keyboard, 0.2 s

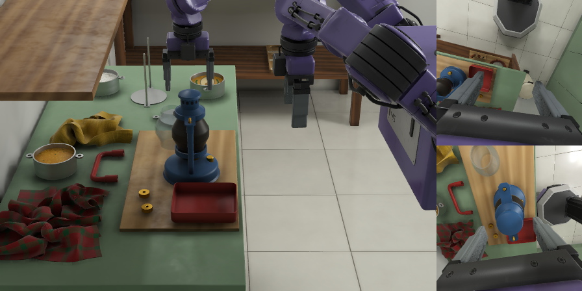R -72 713 1569, 0 100 0, 100 0 4, 88. L 149 640 1286, 0 100 0, 6 0 -100, 94. Base. Camera 972, 0 49 87, 100 0 0

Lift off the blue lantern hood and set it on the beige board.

R> f19
